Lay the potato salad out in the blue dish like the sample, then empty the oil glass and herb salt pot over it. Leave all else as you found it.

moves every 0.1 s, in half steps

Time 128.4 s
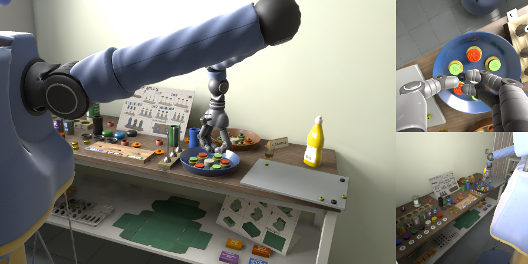C518 R521620562500600500433500574007t500483658i515515660m485509659e544493463

R435500545502510501500
R444500537502510501500e520546544
R452500533501508503500e519546540
R457502528499508502500e509520545
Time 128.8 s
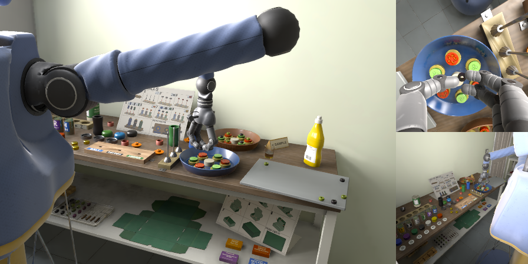C518 R510621571500600500438500579007t500483658i515515660m485509659e548501474

R460508527500508500500e495484549
R466510523500508500500e494480540
R479506512e498496520
R491502503502502501500e504510501
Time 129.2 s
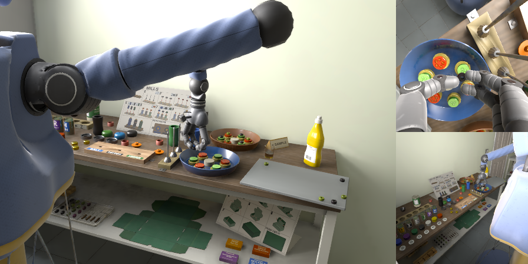C518 R504623575500600499442501581007t500483658i515515660m485509659e546496484

Re504510493
hold
R498496499
hold
hold
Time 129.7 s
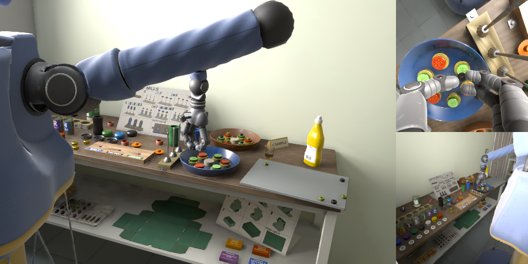C518 R504623575500600500442500582007t500483658i515515660m485509659e547497484

R498500499
R497514501
R497528503
R499536504
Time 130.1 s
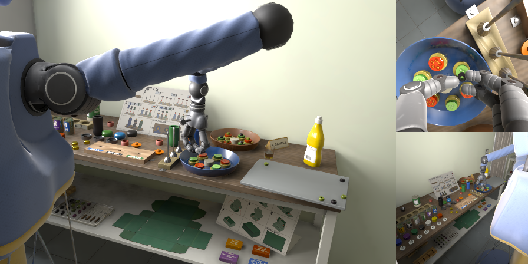C518 R504627575500600500442500582007t500483658i515515660m485509659e547498486

R499534502
R497524501
R496512499t500501500
R496504499i500499500
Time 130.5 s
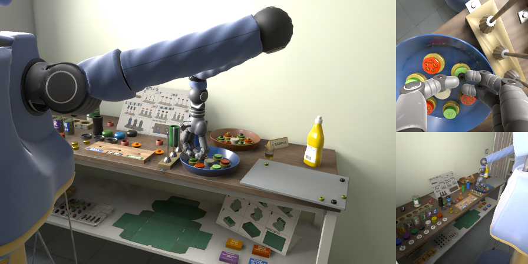C518 R504633576500600500442500582007t500483658i515515660m485509659e547500488

R499502497t500499500i500501500m500501500
Rt500498500i500502500m500503500
Rt500496500i500504500m500504500
R498496499t500496500i500504500m500504500
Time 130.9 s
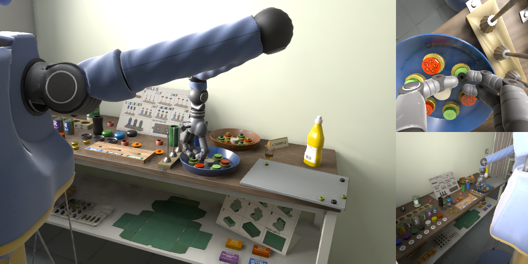C518 R504633576500600500442500582013t500480659i515518660m485512659e548501488

Rt500498500m500507501
Ri500501500
R498494499
R498484499m500502500
